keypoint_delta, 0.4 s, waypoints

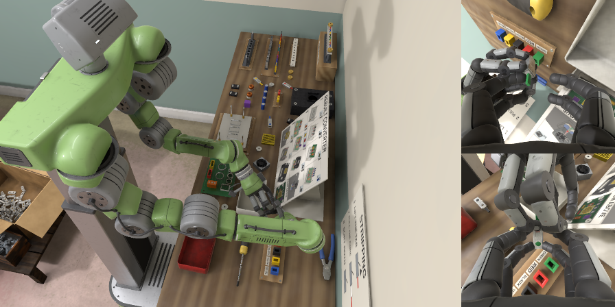R 127 1073 579, -37 72 59, 85 0 52, 10, tips 18 -13 146, 18 13 146, -18 13 146, -18 -13 146. L 142 1064 609, 57 61 -56, 15 59 79, 32, tips 18 24 131, 18 -24 131, -18 -24 131, -18 24 130. Base. Camera 1990, 0 78 63, 100 0 0

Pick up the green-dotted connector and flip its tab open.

R500498501510502504492502493t500523488i500467480m500467480r500534480 L496515489519485504520490511t500500499i500500500m500500500r500500500 B500500500
